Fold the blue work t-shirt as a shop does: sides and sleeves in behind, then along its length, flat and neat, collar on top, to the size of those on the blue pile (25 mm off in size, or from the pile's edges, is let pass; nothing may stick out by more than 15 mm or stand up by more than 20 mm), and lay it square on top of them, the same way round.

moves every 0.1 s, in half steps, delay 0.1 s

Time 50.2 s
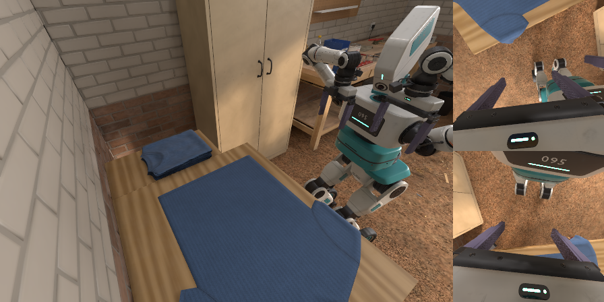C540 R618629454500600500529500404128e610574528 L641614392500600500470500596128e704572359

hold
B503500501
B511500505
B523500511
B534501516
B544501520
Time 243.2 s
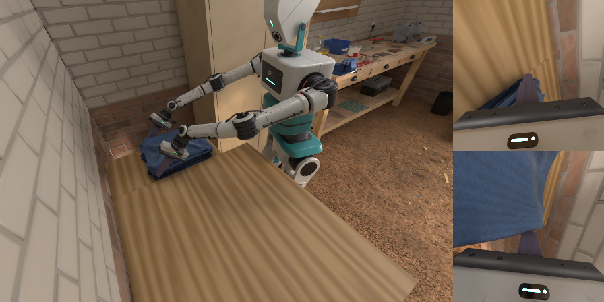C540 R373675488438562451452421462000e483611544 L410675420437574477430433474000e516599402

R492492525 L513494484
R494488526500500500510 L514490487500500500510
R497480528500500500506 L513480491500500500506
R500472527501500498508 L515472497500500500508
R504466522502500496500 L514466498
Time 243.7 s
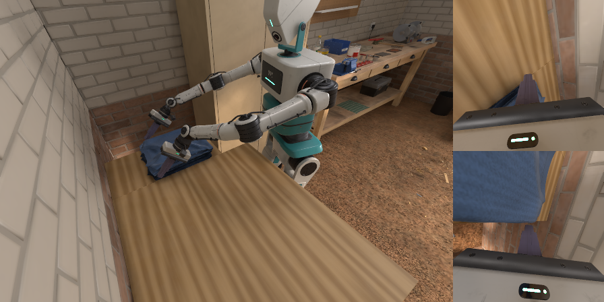C540 R372672495438562451452421462000e483610548 L414672417437574477430433474000e517597396

R507464513504500497500 L513464502498500499509
R510464507504500497500 L511464505499500497500
R510464503503500495506 L509462509502498496504
R510466503503500495500 L507464508503498495500
R508470502502502496500 L505470507502498496500
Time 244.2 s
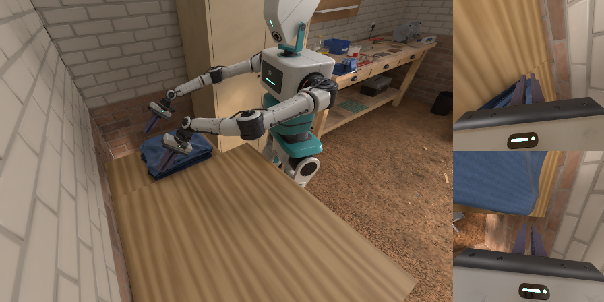C540 R374661498441565453448424460012e482602559 L417661418438575477429434474012e518590392

R504482500 L503484504
R500492500501500498500 L501494503
hold
hold
hold
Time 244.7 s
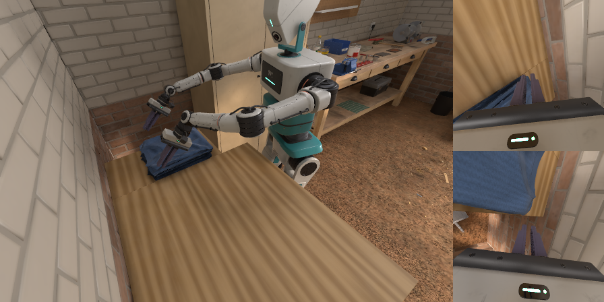C540 R375658499442567454447426459012e482600560 L418658419439576477429435473012e518589392

hold
R505494498501500498506 L509502505502498496503
R511488497502500496513 L518500509504498493504
R513480497500500496500 L524498514506498492500
R515476497501500494524 L529500517508496493506
R518476496502500492500 L538502522507494490500e504490493
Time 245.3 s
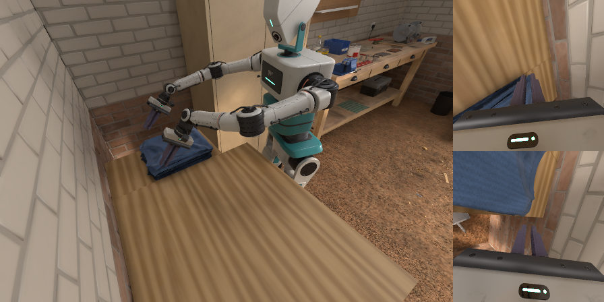C540 R377656498443568455445427459024e482598561 L421658421443579479427439470016e518588391

R519472494500500491513 L544500524509494487500e504486493
R523470494500500491500e497474510 L549500527510494485500
R524466492500500491517e499468511 L555500533510494485503
R528464489499500488500 L567506541512494481500
R530462489498502486519 L575512547514492478500
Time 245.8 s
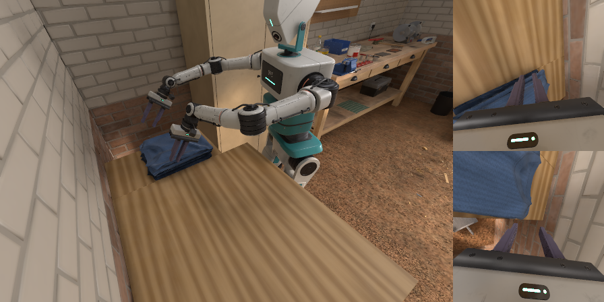C540 R383647496449574455439433459066e482590565 L436658430455588484422452460021e519585389

R531458487499502484500 L585520554513492475500
R534458486499500484515 L589528559513492475500
R532462485498500486500 L585530554512494477500
R528468489498500486511 L575530547509494478500
R523474489499500488500 L560530542508496479500
